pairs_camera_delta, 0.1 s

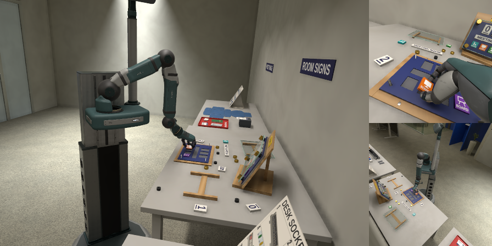R 31 148 1539, 5 72 69, 97 13 -20, 19, tips 15 23 124, 15 70 126, 7 44 66. Base. Camera 606, 5 -96 -28

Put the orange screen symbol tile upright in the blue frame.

position x=+2 y=+1 z=+1 rotation rx=+1.4 ry=+1.3 rz=-1.5 grip=-15 thumb thumb_x=+0 thumb_y=+5 thumb_z=-1 index index_x=+1 index_y=-5 index_z=-1 middle middle_x=+0 middle_y=+0 middle_z=+1 | base forward=+0 left=+0 turn_left=+0.0
